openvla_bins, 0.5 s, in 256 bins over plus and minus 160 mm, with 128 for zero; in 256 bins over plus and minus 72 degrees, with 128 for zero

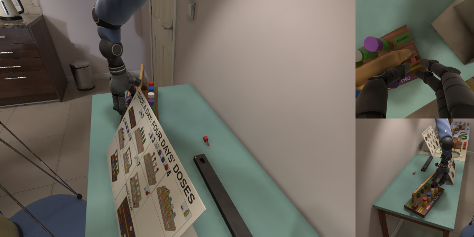R -206 -35 756, 8 78 62, -38 60 -71, 14, tips 0 -20 176, 15 21 179, -15 11 175. Camera 543, 6 -78 -62

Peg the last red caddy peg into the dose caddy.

125 124 123 128 128 128 28 128 128 129 128 127 127 128 134 130
